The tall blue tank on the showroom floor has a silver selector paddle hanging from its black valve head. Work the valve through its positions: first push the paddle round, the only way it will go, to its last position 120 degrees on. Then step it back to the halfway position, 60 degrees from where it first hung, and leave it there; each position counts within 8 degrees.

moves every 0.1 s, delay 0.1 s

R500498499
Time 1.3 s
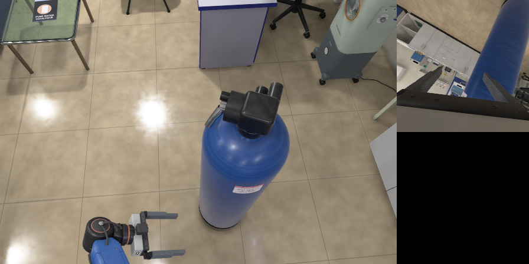C564 R482778284590544507477532592128

R500497501502500500500
R499494505505501499492
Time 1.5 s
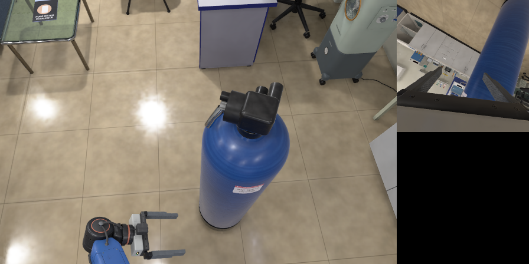C564 R482778284590544507477532592128

R499489510510503499500
R499484516515504498486
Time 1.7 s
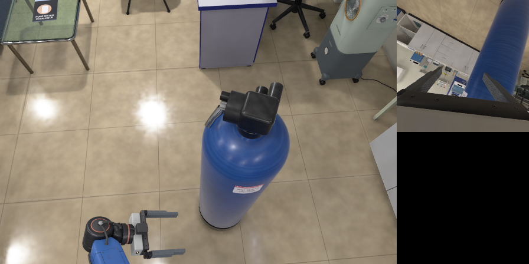C564 R482777286590543508478528594128

R499480519519504498500
R499479521520504498489
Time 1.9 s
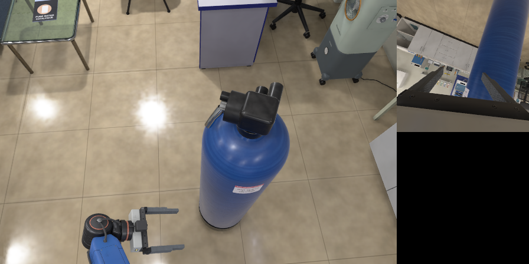C564 R482774289591541510482517597114

R499479520520504498500
R499479520520504498494
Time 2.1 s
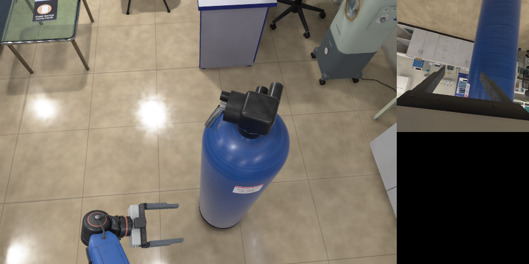C564 R482770294591538513485503599109

R499478520521504498500
R500478520521504498494
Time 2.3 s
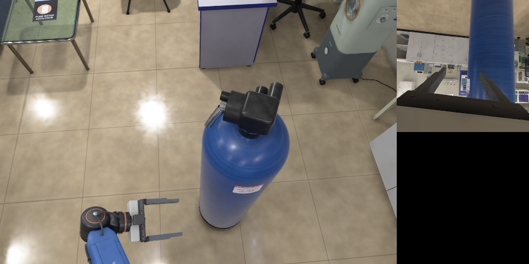C564 R482766298592535515488489599103

R500478519520504498500
R500478518520504498494
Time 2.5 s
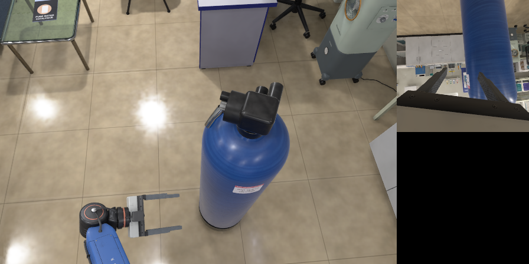C564 R482762302593532517491475596097

R500477518521504498500
R500478518521503499495
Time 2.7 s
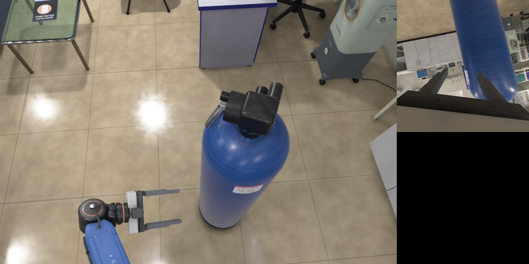C564 R482758306594529519493462592091

R500477517521503499500
R500477516520503499494
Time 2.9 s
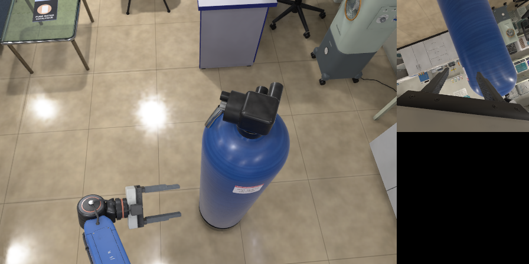C564 R482754310595525520495449586086

R500477516520503498500
R500478516521503498494
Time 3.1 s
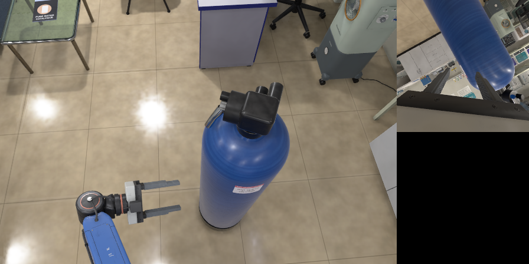C564 R482749313595522521497437578080

R501478516521503499500
R501478516521503499494
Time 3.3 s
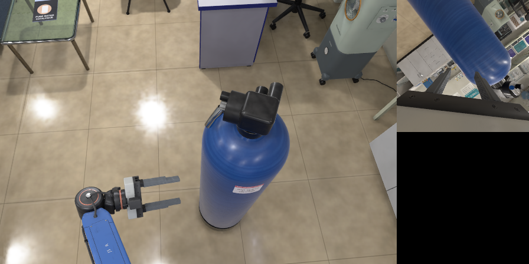C564 R482745317596518522498426568074

R501477515521502499500
R500478515520502498494
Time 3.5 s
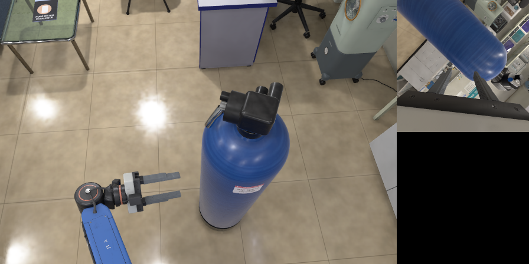C564 R482741320596514522499417556068

R501477514520502499500
R501478514521502499494
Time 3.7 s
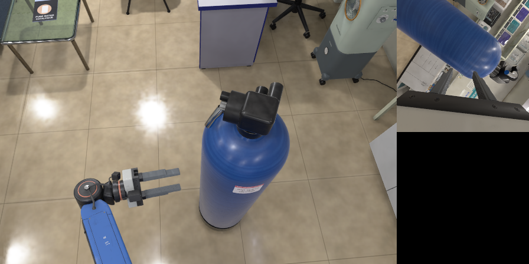C564 R482737323597510522499410544062

R502477513521502499500
R502478513521501498494
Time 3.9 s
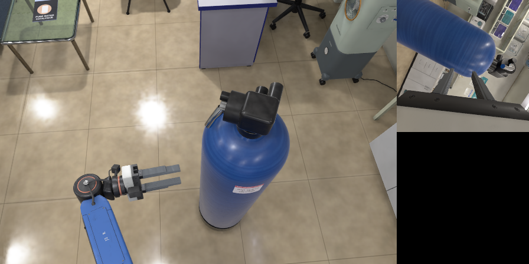C564 R483732326597507522500405530056

R502478512521501498500
R502479512521501498494
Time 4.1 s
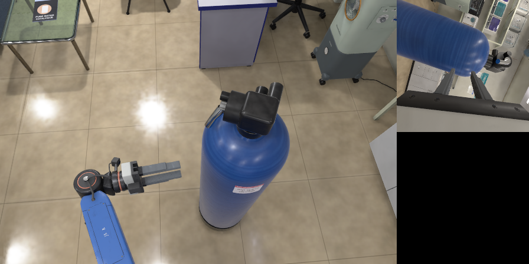C564 R483728329598503522499401516050

R502479512520501498500
R502479512520501498500
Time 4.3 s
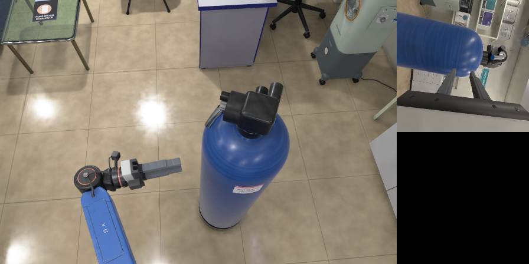C564 R484724332598499521498400502044

R503478511521501499500
R503479511521501498500
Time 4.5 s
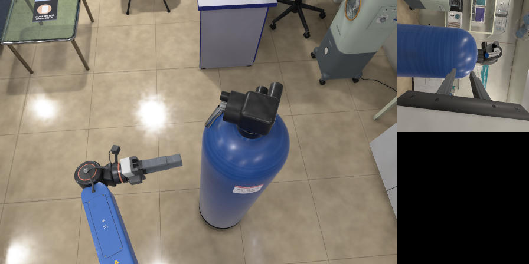C564 R484720334598495520497401488044

R503479510521500498500
R503480510521500498500
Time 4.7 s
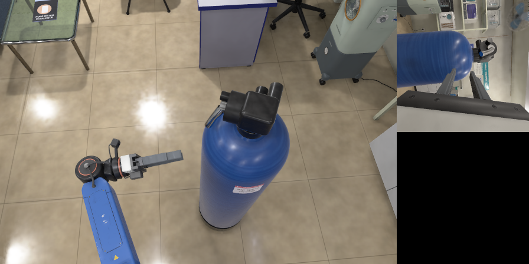C564 R485717337598491518496404473044

R503480509521500498500
R503481510520500497500
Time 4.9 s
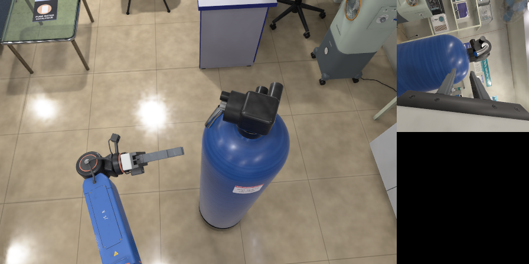C564 R486713339598488516495409459044

R504481509520499497500
R504481509521499497500
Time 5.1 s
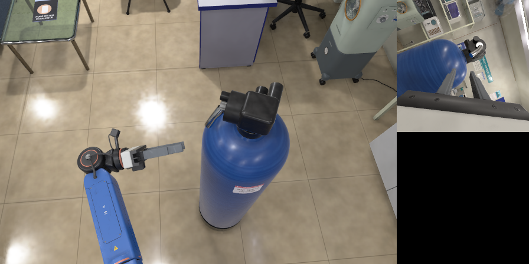C564 R486709341598484514494416447044

R504481508521499497500
R504482508521499496500
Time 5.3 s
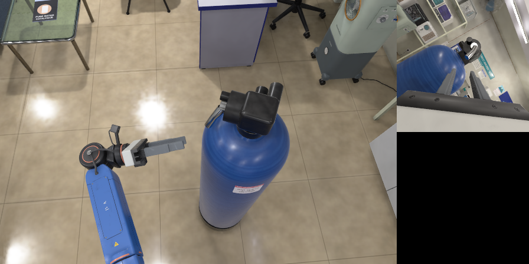C564 R487706343597480512493424435044

R505482507521499496500
R505484508520499496500
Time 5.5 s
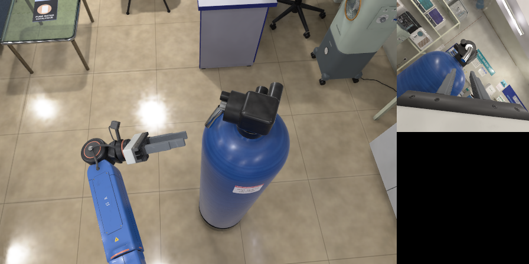C564 R488702345597476510491435424044

R505483507520499496500
R505483506520499496500
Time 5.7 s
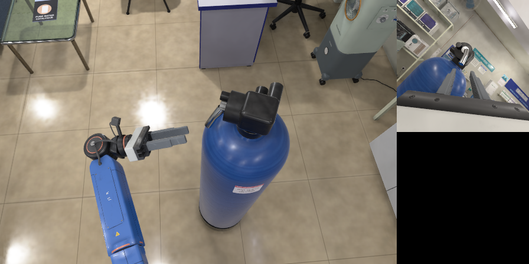C564 R489700347596473507490447416044

R505485506520498496500
R505487506518498496500
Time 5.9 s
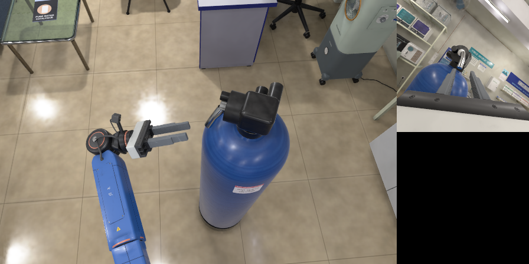C564 R490697348595470503490459409044

R504488504515498496500
R502492503510499497500
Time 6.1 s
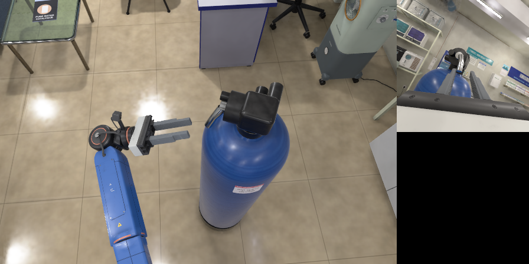C564 R491694350594467500490471405044

R501494500506500498500
R501496499502500499500
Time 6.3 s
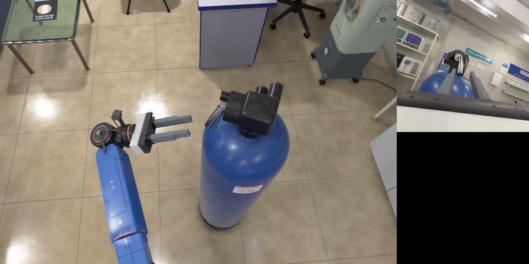C564 R491693350594465499490477403044

hold
hold
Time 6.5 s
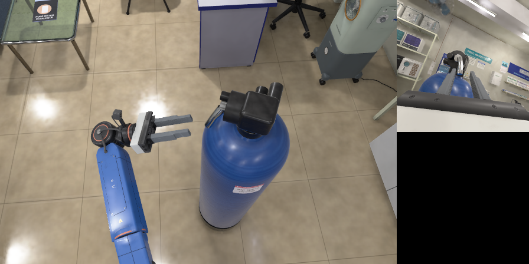C564 R492693351594465499490478403044

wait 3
R500497498
hold
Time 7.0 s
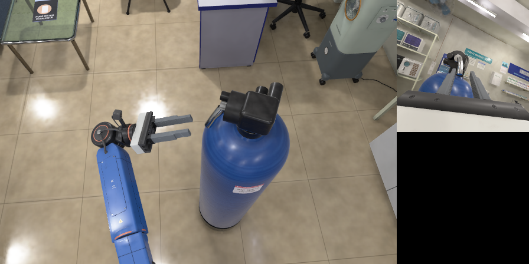C564 R492693350594465499490478403044

R500497498
hold
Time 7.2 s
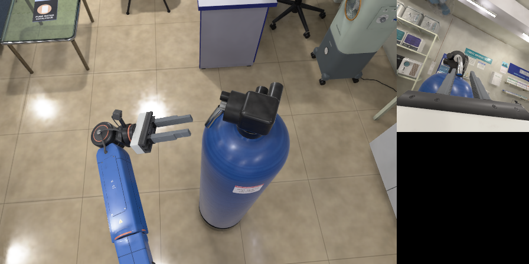C564 R492693350594465499490478403044

hold
R512496500
R525494501
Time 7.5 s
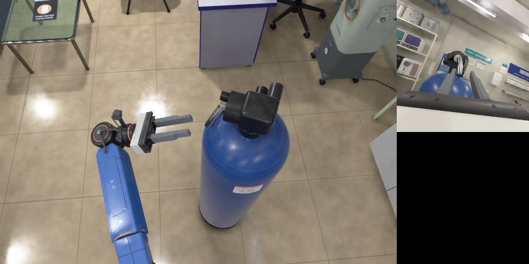C564 R493692351594465499490478403044

R538492502
R540491503
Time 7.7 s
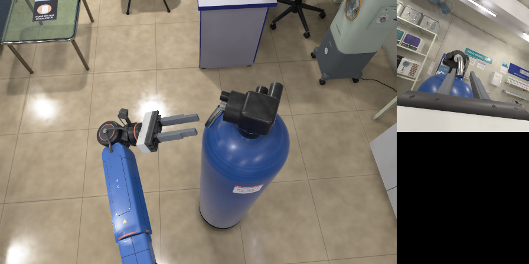C564 R498691351594465499490478403044

R533491502499499501500
R522492500499499501460
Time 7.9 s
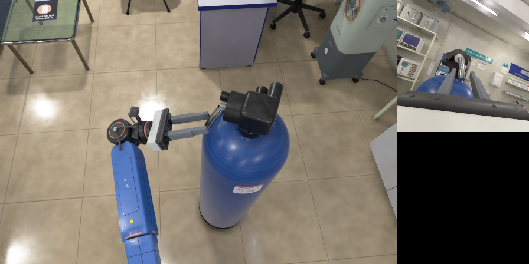C564 R507690352594465498490478403044

R511494499500499500460
R505496499500500500460
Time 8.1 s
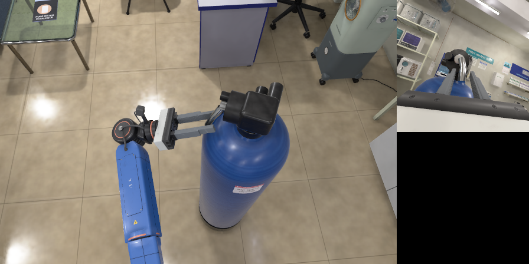C564 R510689352594465499491477403044

hold
R499498498500500500474
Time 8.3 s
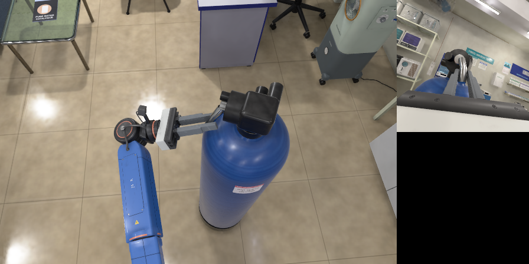C564 R511689352594465500491477403022

hold
R500498497
hold
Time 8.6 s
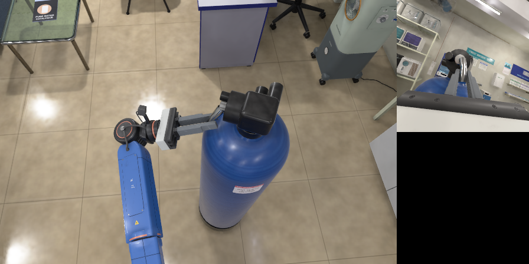C564 R511689352594465500492476403022

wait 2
R500497496499502501500
R499496495495503501500
R499494493489505503500
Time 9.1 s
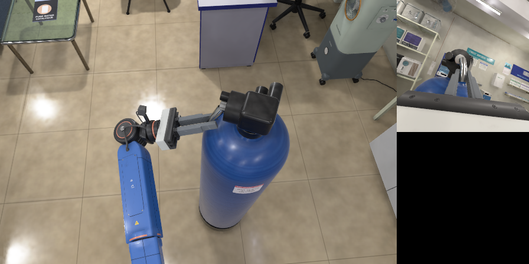C564 R511689352594465500491476403022

R498492491483506504500
R498491490479507504500
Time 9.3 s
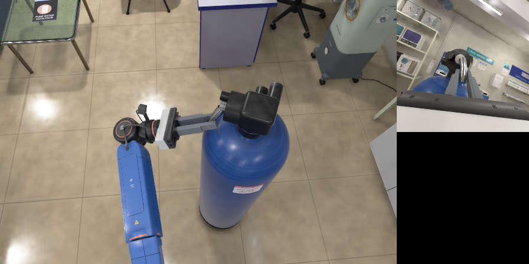C564 R511688352595468500489468406022

R498490490478507503500
R498490490478507502500
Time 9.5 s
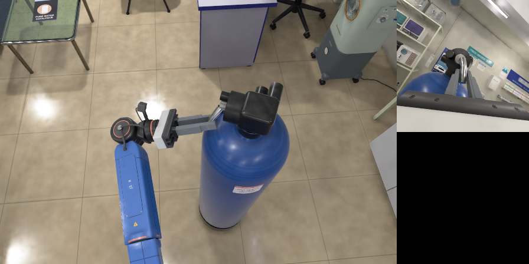C564 R510687351596470500487458410022

R498489491478506502500
R499489491478506502500
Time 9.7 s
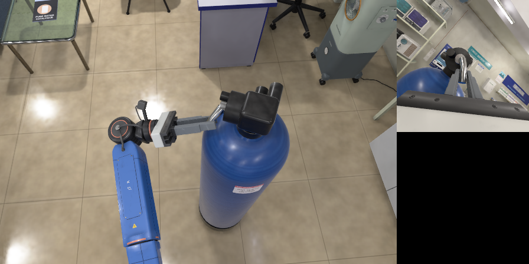C564 R510686350596473500485446417022

R499489491477506502500
R499488492477506502500
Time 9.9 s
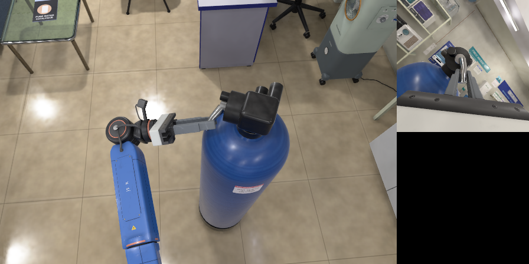C564 R510685349597475501484435426022

R499488492477505502500
R500487493477505502500
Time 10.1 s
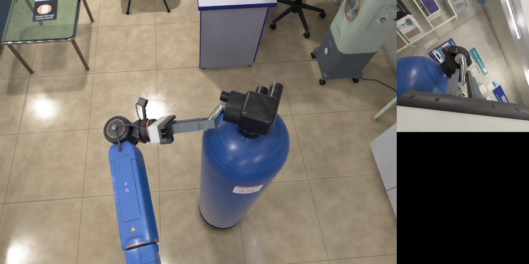C564 R509683348597477501483424437022

R500487494477504501500
R500487494477504501500
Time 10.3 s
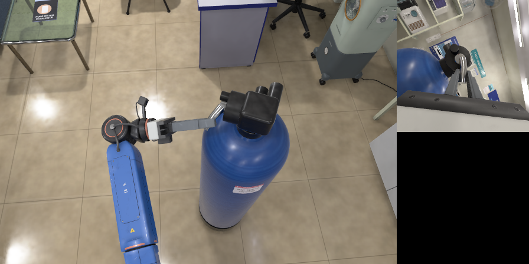C564 R509682347598480502483416449022

R500486495477503502500
R501486496477503502500
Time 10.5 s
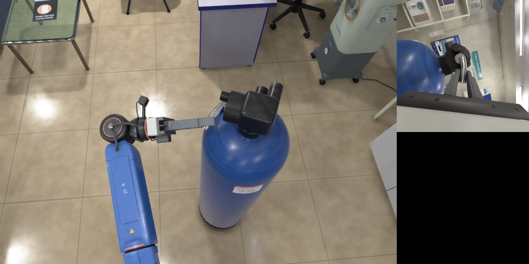C564 R509680347598482502484409462022

R501486496477502502500
R501486497477502501500
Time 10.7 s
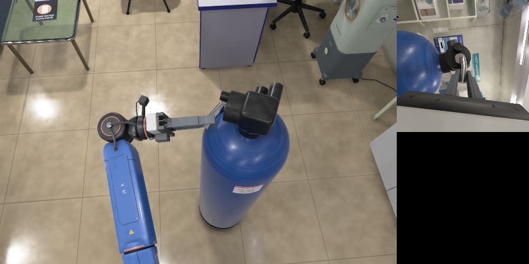C564 R509679347599485503486404476022

R501486498476502502500
R501486498476501502500
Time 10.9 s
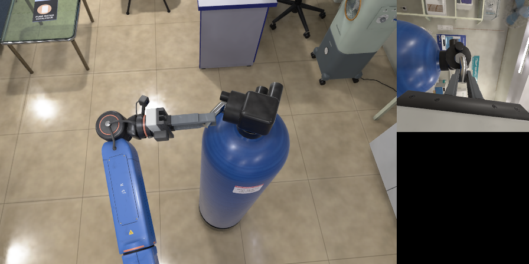C564 R509677347599487504488401490022

R501486499477501502500
R502486500477501502500
